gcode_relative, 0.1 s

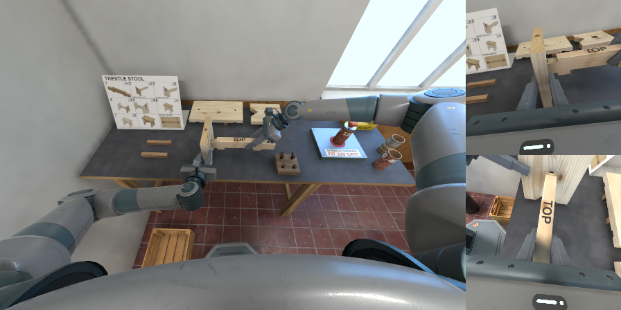R 608 -114 120, 4 64 -77, 99 -10 -3, 30. L 555 88 135, 92 -9 -38, -10 -99 0, 26. Base. Head -4 54. Camera 130 -6 702, 58 -4 -81, -7 -100 0

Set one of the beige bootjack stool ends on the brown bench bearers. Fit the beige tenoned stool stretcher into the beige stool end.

T1 G91 G1 X0.7 Y5.8 Z-1.1 A0.0 B-0.5 C0.0 S0.4
T2 G91 G1 X0.1 Y-0.6 Z-2.4 A0.0 B0.0 C0.0 S15.4
